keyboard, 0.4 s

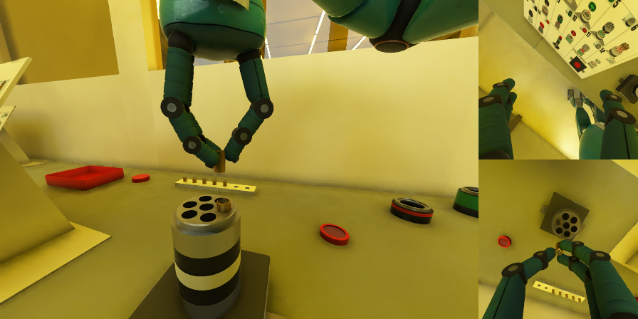R -20 25 164, 1 100 1, -98 1 -21, 2, tips 0 -12 145, 12 10 147, -12 5 146. L -404 -115 8, -10 97 22, 92 0 40, 126, tips 0 75 145, 12 -74 147, -12 -74 147. Base. Camera 193, 0 22 98, 100 0 0

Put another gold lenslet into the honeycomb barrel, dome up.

R> f5 s10 q5 x2
